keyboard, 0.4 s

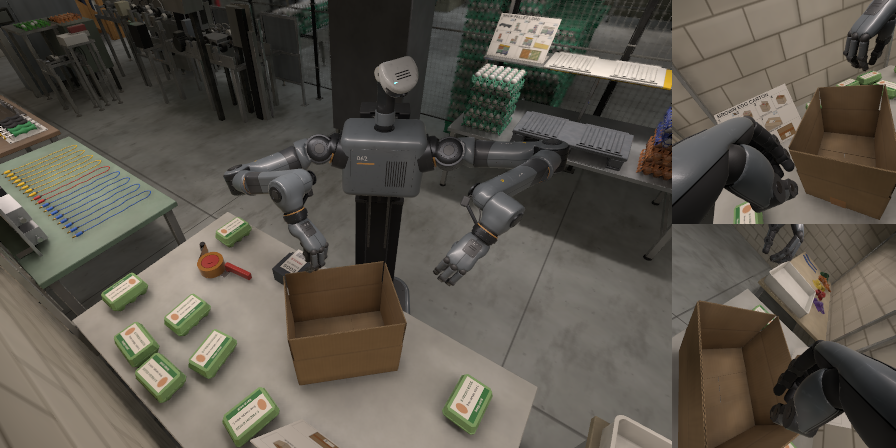R -94 748 652, -17 98 -5, 75 9 -66, 10, tips 17 33 124, 25 60 125, 6 60 125, -14 60 121. L 263 749 609, -26 94 20, 62 1 78, 10, tips 17 -33 124, 25 -60 125, 6 -60 124, -14 -61 121. Base. Camera 1154, -2 68 73, 100 4 0

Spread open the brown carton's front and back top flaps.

R> a5 f21 w6 i5 q11 j1 L> a85 f32 s21 k10 e9 l5 x1
